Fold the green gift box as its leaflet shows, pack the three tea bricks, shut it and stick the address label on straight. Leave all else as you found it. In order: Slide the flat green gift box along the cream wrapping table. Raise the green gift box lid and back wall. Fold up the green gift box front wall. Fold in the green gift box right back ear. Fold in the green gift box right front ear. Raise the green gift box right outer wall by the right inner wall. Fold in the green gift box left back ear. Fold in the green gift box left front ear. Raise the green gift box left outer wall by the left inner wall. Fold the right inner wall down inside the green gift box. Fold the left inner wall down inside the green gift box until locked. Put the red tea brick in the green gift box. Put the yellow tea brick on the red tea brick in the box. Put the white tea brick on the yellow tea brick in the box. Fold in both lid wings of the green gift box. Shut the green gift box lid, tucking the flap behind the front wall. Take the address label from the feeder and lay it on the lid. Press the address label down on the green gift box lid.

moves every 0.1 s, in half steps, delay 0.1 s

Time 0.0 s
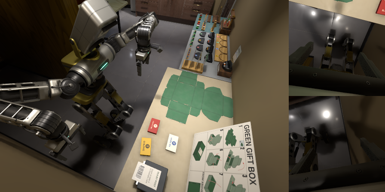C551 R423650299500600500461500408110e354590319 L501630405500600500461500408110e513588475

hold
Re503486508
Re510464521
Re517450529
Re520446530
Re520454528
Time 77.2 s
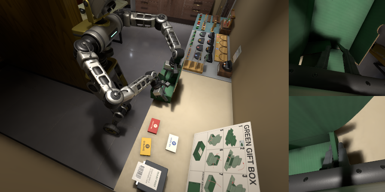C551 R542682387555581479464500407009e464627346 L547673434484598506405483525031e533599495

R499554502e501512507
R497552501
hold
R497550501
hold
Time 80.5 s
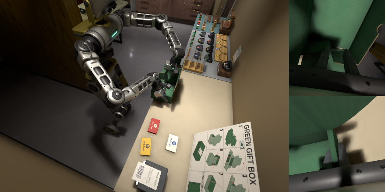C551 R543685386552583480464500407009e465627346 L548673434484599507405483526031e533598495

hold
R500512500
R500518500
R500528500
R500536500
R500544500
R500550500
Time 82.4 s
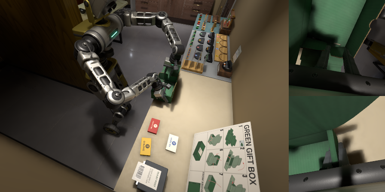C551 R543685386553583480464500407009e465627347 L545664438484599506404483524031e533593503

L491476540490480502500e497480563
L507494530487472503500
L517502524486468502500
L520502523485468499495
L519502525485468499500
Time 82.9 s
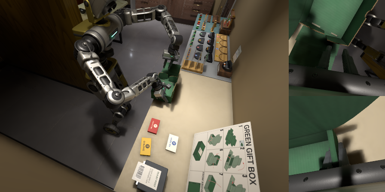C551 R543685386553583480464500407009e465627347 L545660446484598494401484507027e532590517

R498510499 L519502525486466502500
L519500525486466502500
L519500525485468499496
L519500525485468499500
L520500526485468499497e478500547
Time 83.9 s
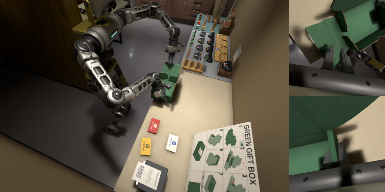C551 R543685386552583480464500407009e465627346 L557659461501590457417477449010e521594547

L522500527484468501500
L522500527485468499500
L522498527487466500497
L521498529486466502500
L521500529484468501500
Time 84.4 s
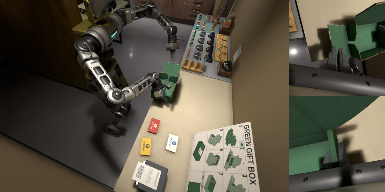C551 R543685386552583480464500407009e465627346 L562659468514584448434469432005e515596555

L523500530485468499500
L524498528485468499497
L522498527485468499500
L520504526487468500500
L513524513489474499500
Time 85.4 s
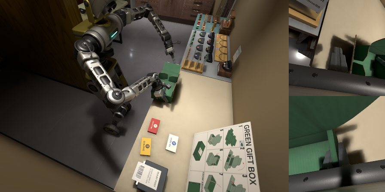C551 R543685386552583480464500407009e465627346 L567674472539573443468453418000e512604558

L495520479
hold
hold
hold
hold
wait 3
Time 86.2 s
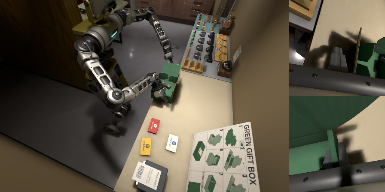C551 R543685386552583480464500407009e465627346 L566678468539572443468453418000e514606556

L501484494504500500500
L499468484510500498500
L497454470516502495500
L496446460522502491506
L495442453526500488500
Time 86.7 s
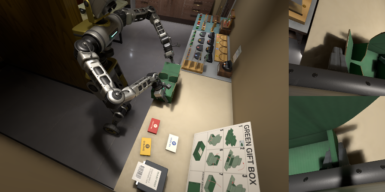C551 R543685386552583480464500407009e465627346 L566670464541576450466462414000e515604554

L490448448530500488508
L489456443532500489500e551468425
L487464437532500489513e550466413
L486472435528500489500e543476405
L484482434522500491526e534482405
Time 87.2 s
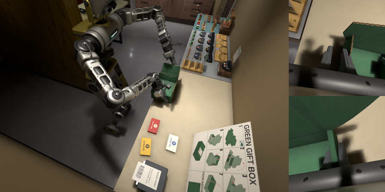C551 R543685386552583480464500407009e465627347 L562657449550582472463491407022e527597537

L484498438513500496500e524494416
L485514445505500498516e515506438
L486540457e511522452
L488564467e505536462
L497570479e503538472
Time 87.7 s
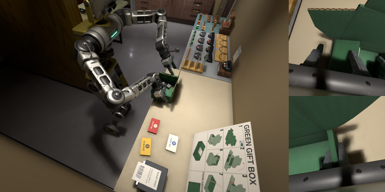C551 R543685386552583480463500407009e465626347 L558663434553582480464501407064e533599514

L505570487499500502488e500540482
L514566494e499534484
L521560499500500500493
L516546504
L507534508500500500489
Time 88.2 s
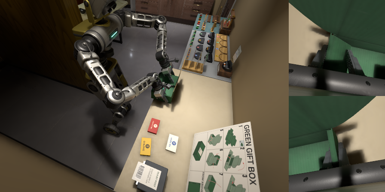C551 R543685386552583479463500407009e465627347 L560679432553582479463500407045e533607510

L504518509
L505508512502500501481
L506502514
L506502514500500500490
L507500513503500499490
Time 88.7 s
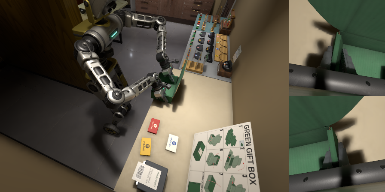C551 R543685386552583480464500407009e465627346 L561681434553582477463498407020e532608513

L506498510505498498490
L505500507505498498491
L504500504505500498492
hold
L503502499503500499500
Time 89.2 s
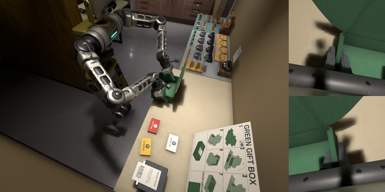C551 R543685386552583480464500407009e465627347 L562681436553582479463500407009e532608514

hold
L503502499500500500497
hold
L503508499
L503516499
L502526501
L502538501
L502548501502500501507
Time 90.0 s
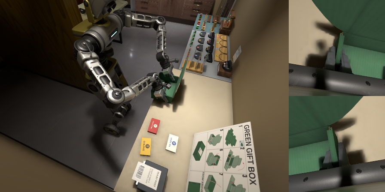C551 R543685386552583480463500407009e465627347 L562681435554581479463500407009e532609514

L502556501501500503507
L502552501
L501540503e498514490
L502540501e497516492
hold
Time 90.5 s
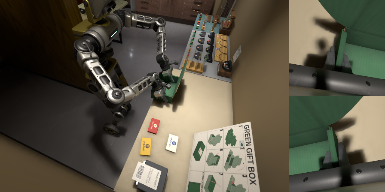C551 R543685386552583480463500407009e465627347 L562685435552583480463500407009e532610512

hold
hold
hold
hold
L502538501499500497509
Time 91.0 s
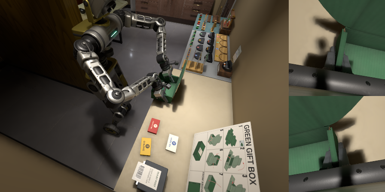C551 R543685386552583480463500407009e465627347 L562685435552583480463500407009e532610512

hold
hold
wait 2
R500520500 L504532500
R500530500 L504528500
R500538500 L504520500
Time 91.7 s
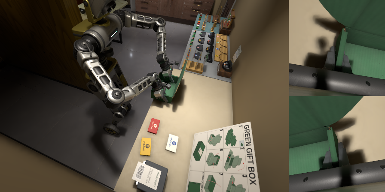C551 R543685386552583480463500407009e465627347 L561686435551584480463500407009e532610512

R501548498 L504512500
L503506499
L503504499
hold
hold
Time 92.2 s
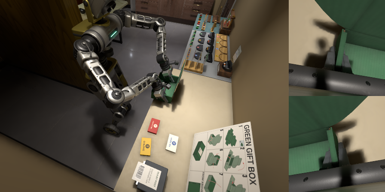C551 R543685386552583479463500407009e465627347 L562685436552583480463500407009e532610512

hold
R501554498
R501558498
R501560498
hold
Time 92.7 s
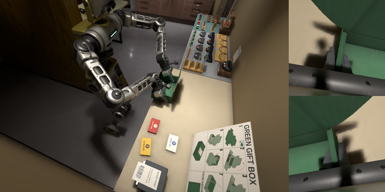C551 R543685387553583479464500407009e465627347 L561685436553583480464500407009e532611512

hold
R499560497499500497516
hold
hold
hold
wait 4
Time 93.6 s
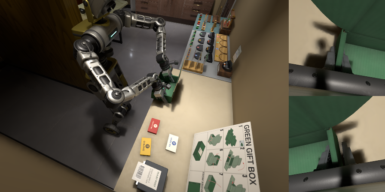C551 R543686387552584481464501407025e465627347 L561685436553583480464500407009e532611513

R501556494491502495500
R500554491487502495500
R499554488483502498500
R499554488483502498500
R499554488484502496500
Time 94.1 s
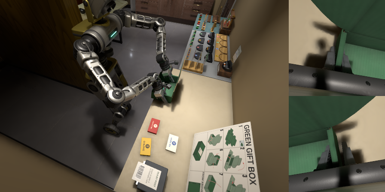C551 R543686386549584477465495407025e467627348 L561685436553583480464500407009e532611513

hold
hold
hold
R501538494495502493500
R502524496499502493500
R503512499503504490500e491504495
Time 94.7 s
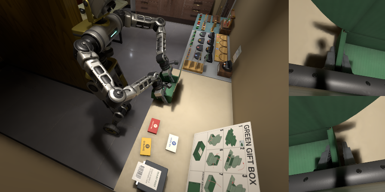C551 R543686386549584476465493407025e467627348 L561685436553583480464500407009e532610513

R503504499505502487500e490500493
R502500501504502488500
R502500501504502493500
R499502502502500496500
R500504500
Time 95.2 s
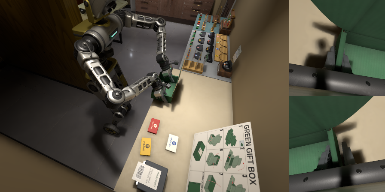C551 R543685386553582479463500407025e465627346 L562685436553583480463500407009e532610513

hold
hold
R500504500500500500496 L503506499499500497506
hold
R500504500
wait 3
R501504498498500499496
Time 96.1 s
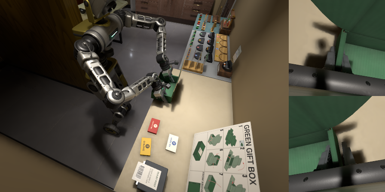C551 R543685386553582479463500407021e465627346 L562685436553583479463500407009e532610513

hold
R500504500500500500496
hold
R500504500500500500497
hold
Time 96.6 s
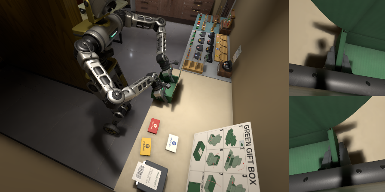C551 R543685386553582479463500407010e465627346 L562685436553583479463500407009e532610513

R501504498499500497497
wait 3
L503504499
R501506498 L503502499
R501504498 L503498499
R501500498 L503492499
R509496496 L509490496501498498500
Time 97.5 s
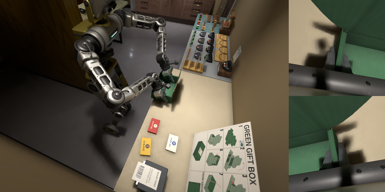C551 R543685386553582479463500407009e465627346 L562685436553582479463500407009e532610513

R522496488500496500500 L518492491500496500500
R533498483500494500500 L524496488498494499500
R536500482 L528498485498494499500
R531500482497496501500 L525500486e502496483
R522500487 L519500489498496499500
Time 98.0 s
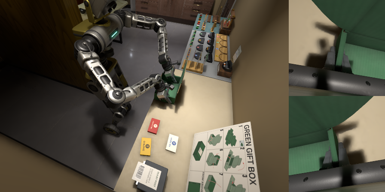C551 R549684383554582481466501406009e466626347 L566684433554582481466501406009e532610510

R513500491500498500500 L512498495
L505498498500498500500
hold
hold
R500504500499500502497 L499504502500500500504
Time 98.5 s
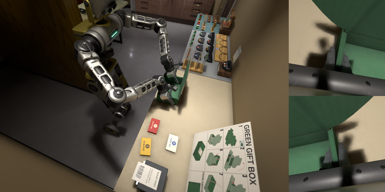C551 R553684381555582482468501405009e467625347 L569683431554582482468501405009e533610507

R500508500499500502508 L499506502500498500510
R500508500 L500506500498500499508
R500506500500500500515 L500506500498500499509
hold
hold
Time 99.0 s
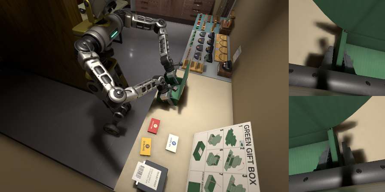C551 R553685381554582482468500405026e467625348 L569685432554582482468500405026e532610507

hold
R497502501 L498498499
R492486503 L493482501
R481464506 L485460504
R472432511499500497500e491468478 L473434509
R464414513 L465416512e503450524
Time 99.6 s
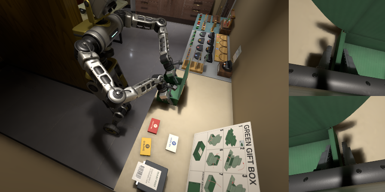C551 R551681382554582482468500405026e466624346 L567680432554582482468500405026e533608509

R461412511497498501500 L464412513500502500500e502446523
R464420509498496504506 L467418512502506501503
R472446502498488508500 L480440512502516501500
R479472492497480514506 L495464511504524502500
R486492484497474519500 L504480511504530502500
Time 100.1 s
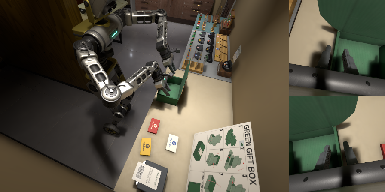C551 R541660384552584484474498403038e463613339 L559658436552582478460501408029e532595519

R489498481498470521505 L508486511504534502503
R489502481498470521500 L509488513504536502500
R488502483496470521506 L509490513504536502500
R488502480496470521500 L509490513503536504500e489486530
R488502478496470521506 L507490513503536504504e489486530
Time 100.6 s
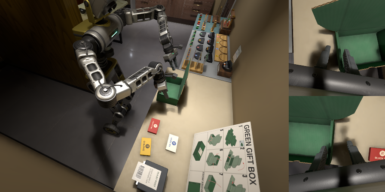C551 R538660380539592494500493400049e460610337 L561655439543584467435503424032e530593527

R488502478496470521500 L507490513504536502500e490488524
R488504480496470521506 L509490513504536502500e491496522
R486502479496470521500 L509490513504536502500e492500521
R488500480496470521505 L506490514504536502504e494496513
R485502477495470520500 L506490514504538502500e495498509
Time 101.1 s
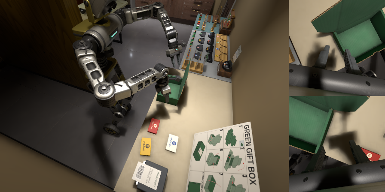C551 R534660373520598500532494406066e461607337 L563652443526586456412503453040e528590535

R485502472495470518503 L506488514504538500500e496504507
R485502468496468516500e498492499 L506488514504536500500
R482504464497468514500e496488496 L505490516504536502505
R482504460497468510500 L507490517504536502500
R480504456496466507503 L507492517504536502500
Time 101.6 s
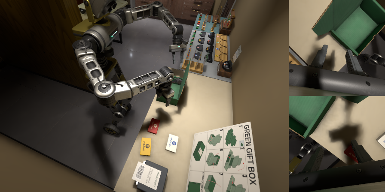C551 R530661366505600501557497418069e461605337 L565649446511588453402503482045e527591536

R480502452497466505500 L506486514504538502500
R477504448498466504500 L505490516504538502504
R476506445499464502500 L505490516504536502500
R476506445499464502500 L505490516504534502500
R475506443499464502500 L506492514502528501500
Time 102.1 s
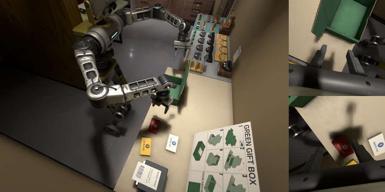C551 R523662351501600500582499443072e452604332 L567646451491589456402500520049e528594533

R477510444500464500500 L504494509502520501500
R480528454500470500500 L503498504502510501500
R485546468500480500500
R493552483500490500500
R498548495e501510503
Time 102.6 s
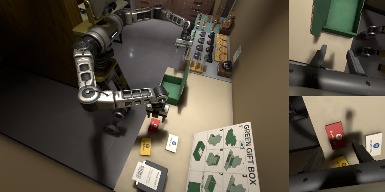C551 R517669339500600500594500467072e446607330 L568644453485590459405499532049e529594531

R502528501
R500510500
hold
hold
hold
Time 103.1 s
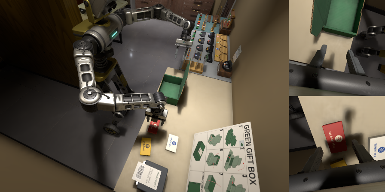C551 R517675339500600500594500467072e446608331 L568645453485590459405499532049e529593531

hold
R499498502
hold
hold
R500498500
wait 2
R500518500
